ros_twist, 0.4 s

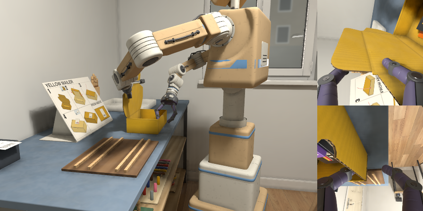R 318 122 66, -4 64 -77, -100 -6 0, 44, tips 0 -31 146, 0 30 147. L 478 190 231, 49 -85 -21, -25 10 -96, 44, tips 0 31 146, 0 -30 147. Base. Camera -266 1194 362, 49 -85 -18, -87 -50 -1

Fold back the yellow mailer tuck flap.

right_twist: {linear: {x: -0.001, y: 0.000, z: 0.000}, angular: {x: 0.00, y: 0.00, z: 0.00}}
right_gripper: {position: 0.033}
right_thumb: {thumb_x: 0.000, thumb_y: 0.000, thumb_z: 0.000}
right_index: {index_x: 0.000, index_y: 0.000, index_z: 0.000}
left_twist: {linear: {x: -0.028, y: -0.014, z: -0.006}, angular: {x: 0.74, y: -0.98, z: 0.23}}
left_gripper: {position: 0.044}
left_thumb: {thumb_x: 0.000, thumb_y: 0.000, thumb_z: 0.000}
left_index: {index_x: 0.000, index_y: 0.000, index_z: 0.000}
cmd_vel: {linear: {x: 0.000, y: 0.000}, angular: {z: 0.000}}
